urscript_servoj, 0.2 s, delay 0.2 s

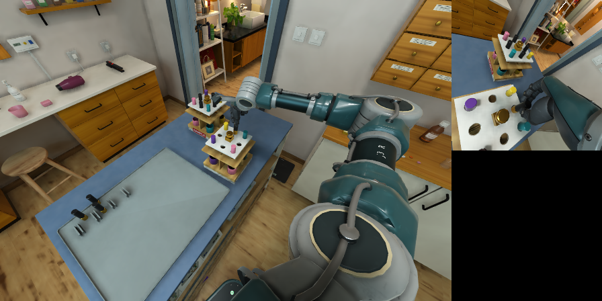R joints 72 82 -78 103 54 -64 62, 563 -450 244, -1 1 -100, 85 -53 -1, 12, tips 14 34 124, 23 59 124, 6 62 125, -10 43 56, -22 42 51. Torso joints 854. Base. Head -39 48. Camera 157 -56 713, 50 -42 -76, -63 -78 2
servoj([1.2622, 1.4299, -1.3571, 1.7965, 0.9427, -1.1138, 1.0867])
rq_move(224)
set_thumb([0.014, 0.034, 0.124])
set_index([0.023, 0.059, 0.124])
set_middle([0.006, 0.062, 0.125])
set_ring([-0.010, 0.043, 0.056])
set_little([-0.022, 0.042, 0.051])
set_torso([0.854])
set_base([0.000, 0.000, 0.0000])
set_head([-0.6832, 0.8367])

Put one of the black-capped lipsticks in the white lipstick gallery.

servoj([1.2460, 1.4255, -1.3685, 1.7921, 0.9241, -1.0920, 1.1045])
rq_move(255)
set_thumb([0.013, 0.045, 0.120])
set_index([0.022, 0.056, 0.123])
set_middle([0.006, 0.054, 0.122])
set_ring([-0.010, 0.042, 0.056])
set_little([-0.021, 0.041, 0.051])
set_base([0.000, 0.000, -0.0001])
